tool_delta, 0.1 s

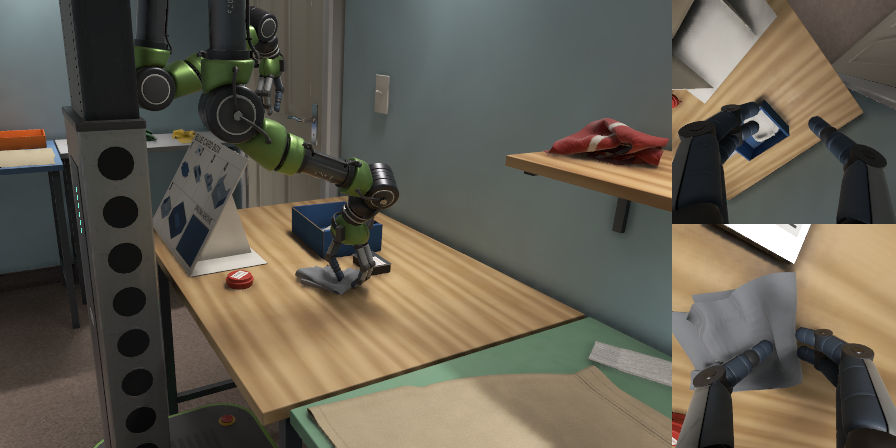R 43 519 1175, 2 100 -1, 83 -3 -55, 25, tips 0 -21 143, 12 21 146, -12 21 145. L -178 200 1633, 0 100 0, 33 0 94, 54, tips 0 36 146, 12 -35 147, -12 -35 146. Base. Camera 537, 1 32 95, 100 -3 0

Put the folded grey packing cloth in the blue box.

R500497501499500500498t500500502i500497501m500499501 L500500500500500500501t500500500m500500500 B500500500
